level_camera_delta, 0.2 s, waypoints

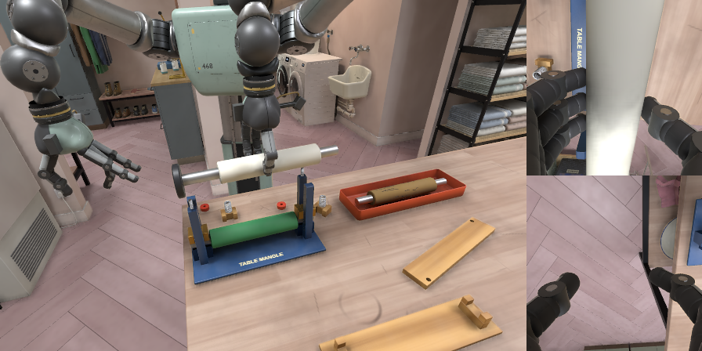R -391 299 487, 0 100 1, 97 0 26, 60, tips 0 -40 145, 23 101 131, 0 38 147, -23 101 131. L -15 282 523, -1 100 0, 30 0 -95, 40, tips 0 29 144, 23 -29 146, 0 -29 147, -23 -29 146. Base. Camera 544, -3 52 86, 100 5 0

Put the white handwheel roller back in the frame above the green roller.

R499500500500500500501t500500500i500502498m500500500r500502498 L463509506500503500485t500469488i500518495m500519495r500519495 B500500500
